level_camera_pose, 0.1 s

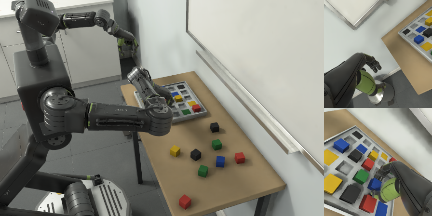R -29 872 1143, 0 100 0, 95 0 31, 29, tips 15 24 124, 24 68 125, 6 68 125, -10 43 55, -22 42 51. L -198 757 1458, 0 100 0, -95 0 -31, 37, tips 15 -21 124, 23 -73 125, 6 -73 125, -10 -41 66, -21 -39 59. Base. Camera 1669, -2 61 79, 100 3 0
R493718536500600500595500531029t500500500i500500500m500500500r500500500l500500500 L451689614500600500405500469037t500500500i500500500m500500500r500500500l500500500 B500500500

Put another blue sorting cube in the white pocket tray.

R494715534500600500595500531034t500498500i500503500m500503500r500499500l501500501
